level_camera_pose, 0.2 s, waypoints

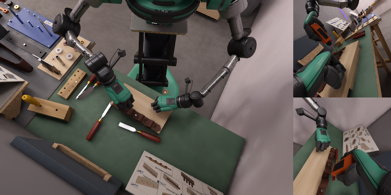R -66 722 239, 3 100 -7, 72 -6 -69, 31, tips 13 20 123, 23 65 125, 6 68 126, -12 58 120, -27 62 109. L 78 865 261, -41 91 -1, 91 41 1, 0, tips 21 -44 81, 18 -48 125, 6 -44 74, -10 -40 66, -22 -39 60. Base. Camera 1732, 3 94 33, 100 -4 0
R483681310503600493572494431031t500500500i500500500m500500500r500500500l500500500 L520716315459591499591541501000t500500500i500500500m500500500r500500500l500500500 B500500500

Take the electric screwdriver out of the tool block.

R483684310503600494571494430016t507541485i497473490m499481493r500498500l500495500 L520717315460592500592540501000i499500500
